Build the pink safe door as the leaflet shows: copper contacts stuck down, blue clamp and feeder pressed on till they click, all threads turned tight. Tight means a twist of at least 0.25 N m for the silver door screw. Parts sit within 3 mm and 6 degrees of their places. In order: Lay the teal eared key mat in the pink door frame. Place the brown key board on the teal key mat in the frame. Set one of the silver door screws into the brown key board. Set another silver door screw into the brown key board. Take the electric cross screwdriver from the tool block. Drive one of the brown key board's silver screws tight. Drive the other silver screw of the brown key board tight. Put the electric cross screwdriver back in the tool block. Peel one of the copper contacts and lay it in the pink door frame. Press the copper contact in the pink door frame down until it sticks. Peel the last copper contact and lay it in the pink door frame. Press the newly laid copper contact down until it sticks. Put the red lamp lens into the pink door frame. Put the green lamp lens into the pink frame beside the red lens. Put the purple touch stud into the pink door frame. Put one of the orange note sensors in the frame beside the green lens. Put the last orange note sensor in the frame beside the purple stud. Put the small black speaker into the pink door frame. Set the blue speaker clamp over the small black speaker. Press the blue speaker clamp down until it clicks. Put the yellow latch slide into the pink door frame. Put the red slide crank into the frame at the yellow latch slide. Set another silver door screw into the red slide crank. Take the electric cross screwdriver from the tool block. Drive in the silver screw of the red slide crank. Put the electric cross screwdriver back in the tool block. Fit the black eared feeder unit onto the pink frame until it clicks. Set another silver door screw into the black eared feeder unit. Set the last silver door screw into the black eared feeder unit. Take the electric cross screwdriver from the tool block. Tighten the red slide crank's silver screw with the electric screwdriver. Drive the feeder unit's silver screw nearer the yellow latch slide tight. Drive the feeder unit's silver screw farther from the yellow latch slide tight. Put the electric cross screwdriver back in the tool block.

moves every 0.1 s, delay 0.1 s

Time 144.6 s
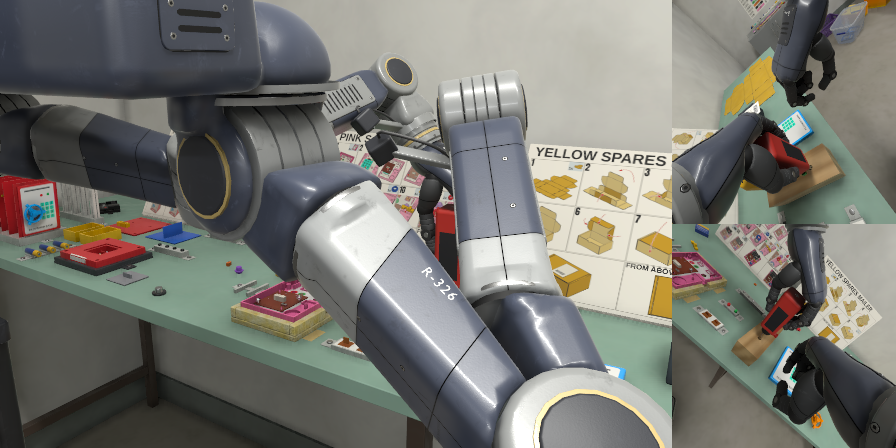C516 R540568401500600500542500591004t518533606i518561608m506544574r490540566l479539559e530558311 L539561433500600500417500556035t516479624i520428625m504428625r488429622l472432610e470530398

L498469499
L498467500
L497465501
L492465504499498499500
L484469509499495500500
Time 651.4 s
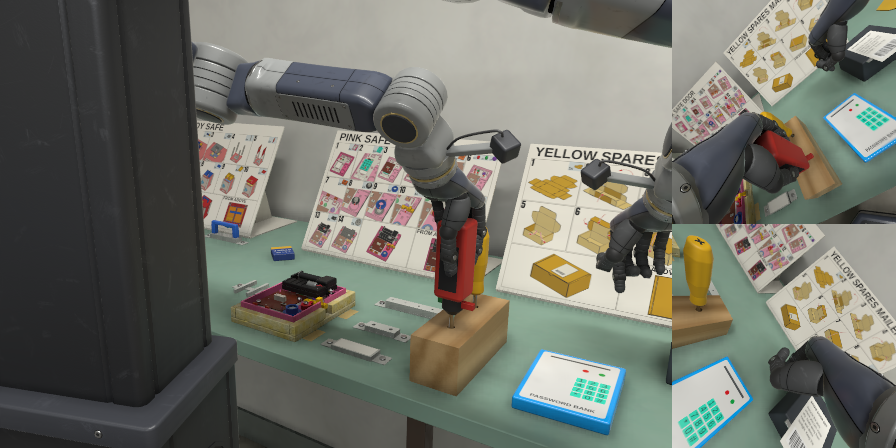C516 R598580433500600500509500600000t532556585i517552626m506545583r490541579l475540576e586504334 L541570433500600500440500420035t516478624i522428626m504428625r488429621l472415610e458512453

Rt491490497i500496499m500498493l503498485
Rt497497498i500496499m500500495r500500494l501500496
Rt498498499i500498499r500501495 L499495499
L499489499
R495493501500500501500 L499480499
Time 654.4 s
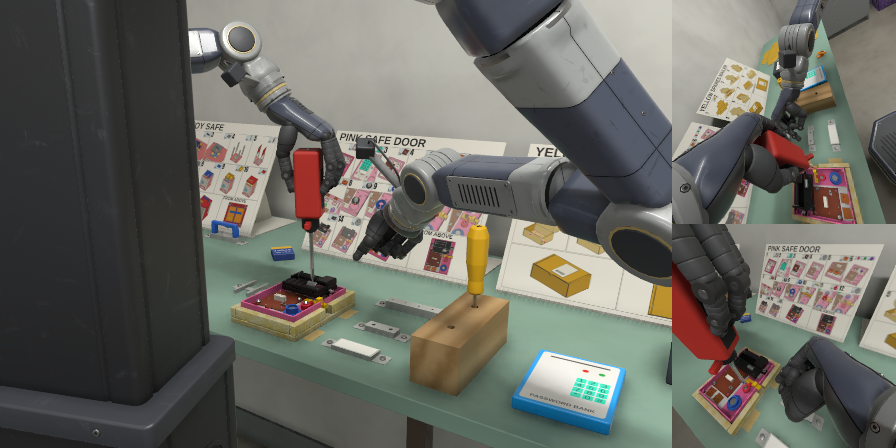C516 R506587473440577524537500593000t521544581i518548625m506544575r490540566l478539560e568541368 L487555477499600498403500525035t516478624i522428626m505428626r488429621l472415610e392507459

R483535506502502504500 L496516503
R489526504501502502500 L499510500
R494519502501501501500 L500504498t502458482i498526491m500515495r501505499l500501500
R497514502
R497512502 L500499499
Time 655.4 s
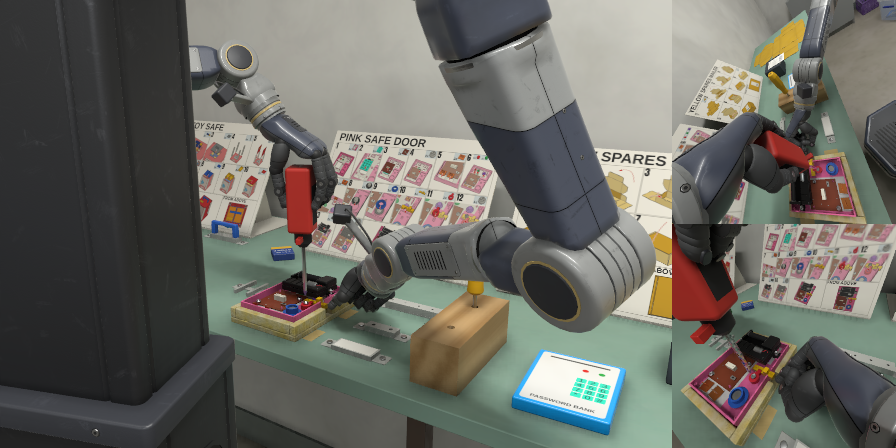C516 R500604476438574526539500592000t521544581i518548625m506544575r490540566l478539560e554549369 L487559478499600499403499526035t516478624i520428626m504428626r488429622l472416610e392509458

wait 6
R501499498 L501498498t501458482r501506499
hold
hold
hold
L500500499
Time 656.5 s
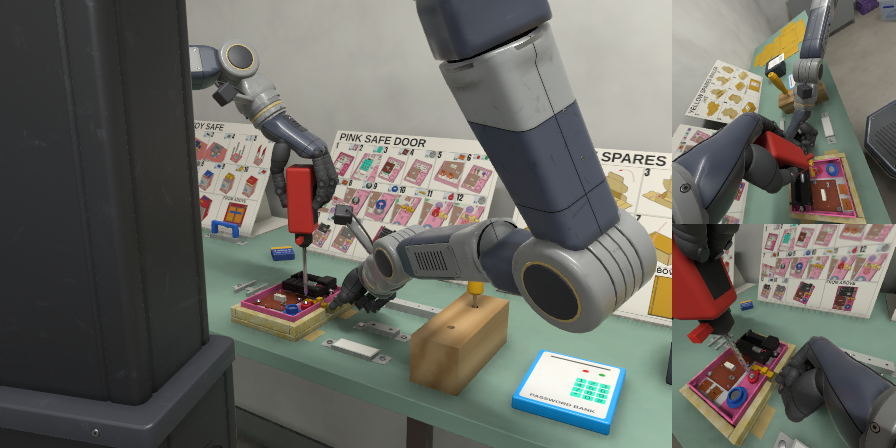C516 R500604476438574526539500592000t521544581i518548625m506544575r490540566l478539560e554549369 L487559478499600499403499526035t515478624i520428625m504428626r488429622l472416610e392509458

L500502500
L501503500
L501503500500500501500
L500502499
L500500499
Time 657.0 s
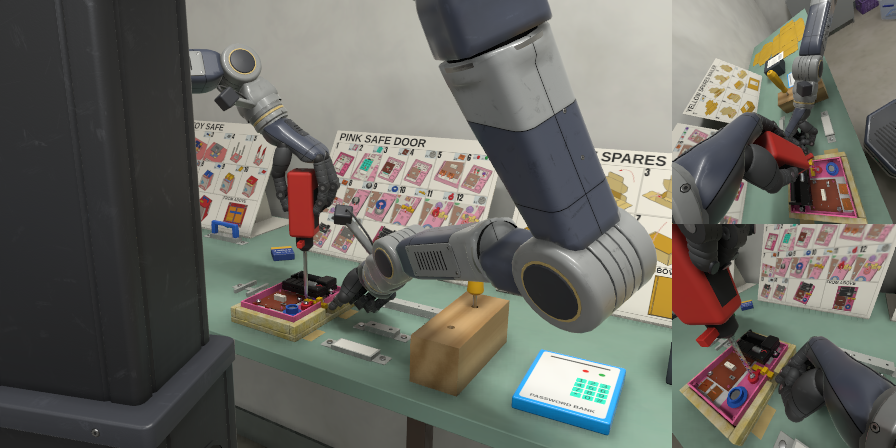C516 R500604476438574526539500592000t521544581i518548625m506544575r490540566l478539560e554549369 L487561478498600498403498526035t515478624i520428625m504428626r488429622l472416610e393510458

L500499499
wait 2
L500500499
L499502500499500499500
hold
L498499499
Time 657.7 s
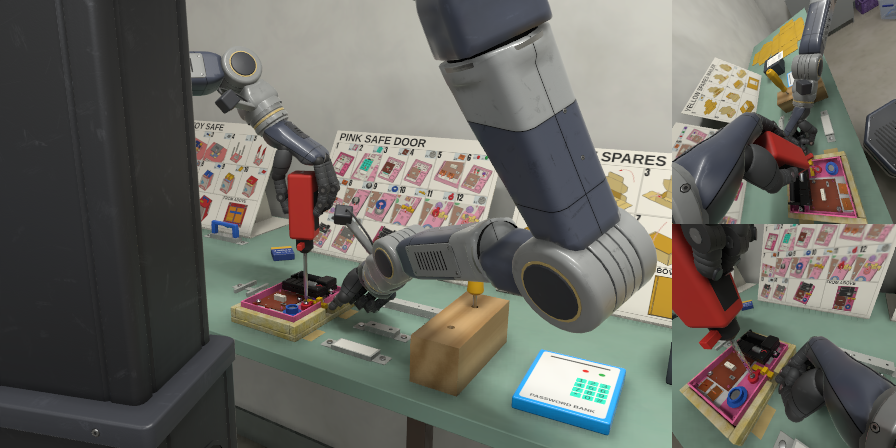C516 R500604476438574526539500592000t521544581i518548625m506544575r490540566l478539560e554549369 L487562479499600497403499526035t515478624i520428625m504428626r488429622l472416610e393511458

hold
L499499497
L500499497
L501499498
L502499499
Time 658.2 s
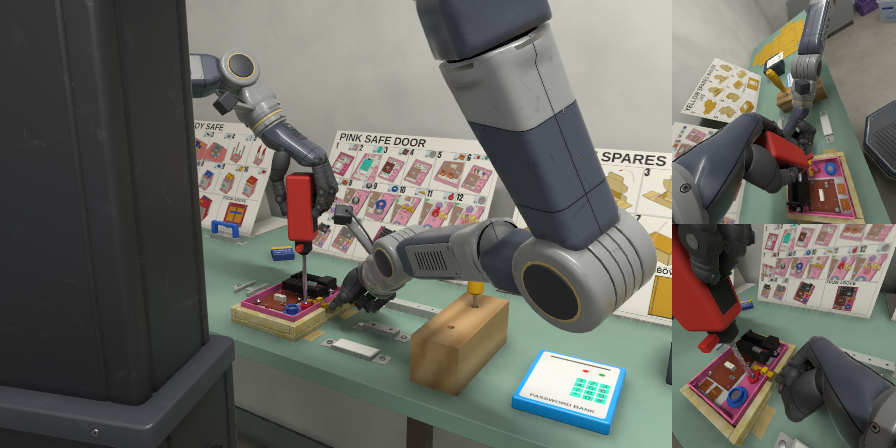C516 R500604476438574526539500592000t521544581i518548625m506544575r490540566l478539560e554549369 L487562478499600497403500526035t515478624i520428625m504428626r488429622l472416610e393511458

hold
L500499500
L499500500
hold
L499500499
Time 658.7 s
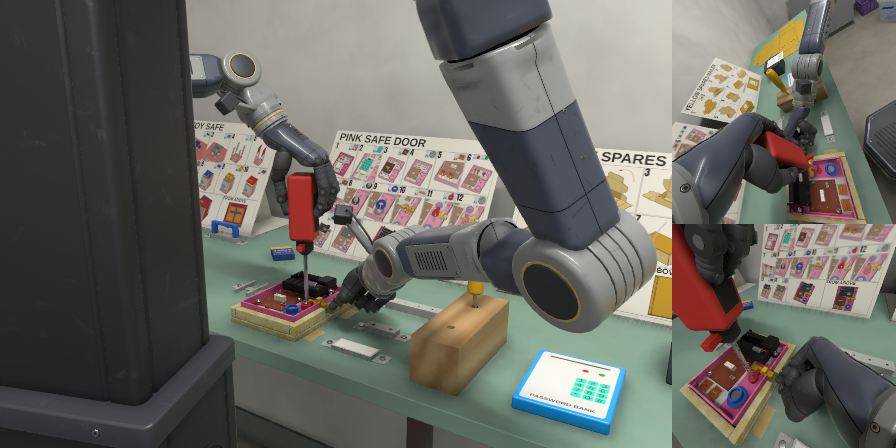C516 R500604476438574526539500592000t521544581i518548625m506544575r490540566l478539560e554549369 L487562478499600497403500526035t515478624i520428625m504428626r488429622l472416610e393511458

hold
L499501499
hold
hold
L500501499
hold
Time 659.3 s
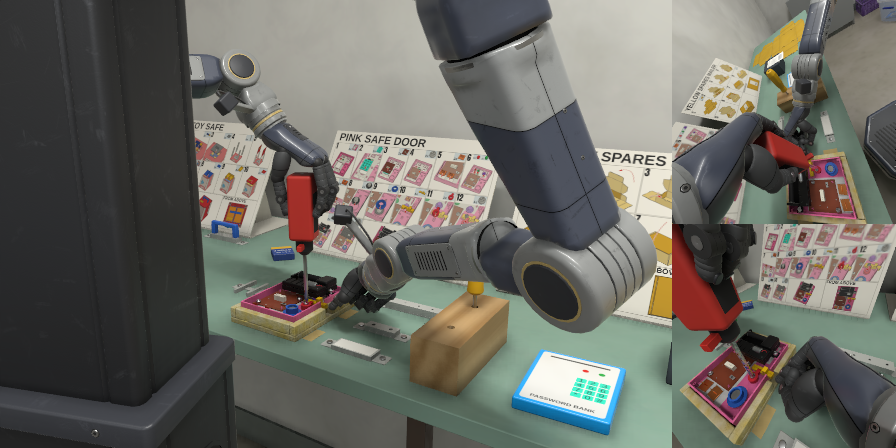C516 R500604476438574526539500592000t521544581i518548625m506544575r490540566l478539560e555549369 L487562478499600497403500526035t515478624i520428625m504428626r488429622l472416610e393511458

hold
hold
hold
hold
hold
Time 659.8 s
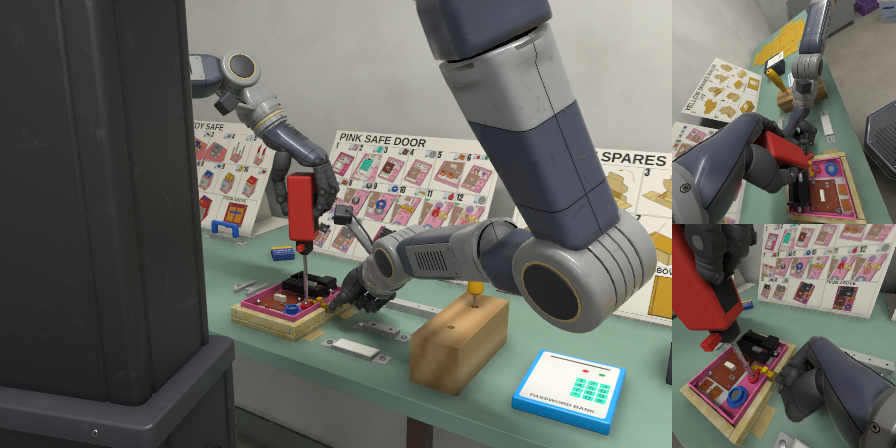C516 R500604476438574526539500592000t521544581i518548625m506544575r490540566l478539560e555549369 L487562478499600497403500526035t515478624i520428625m504428626r488429622l472416610e393511458

hold
hold
hold
hold
hold
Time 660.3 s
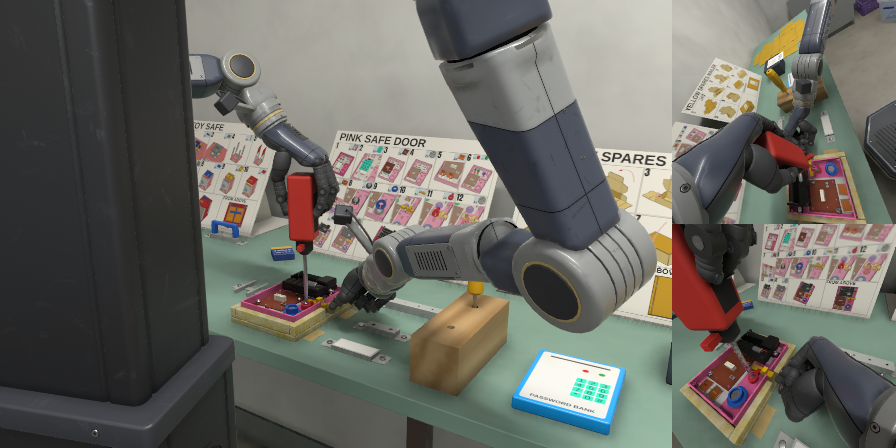C516 R500604476438574526539500592000t521544581i518548625m506544575r490540566l478539560e555549369 L487562478499600497403500526035t515478624i520428625m504428626r488429622l472416610e393511458

hold
hold
hold
hold
hold
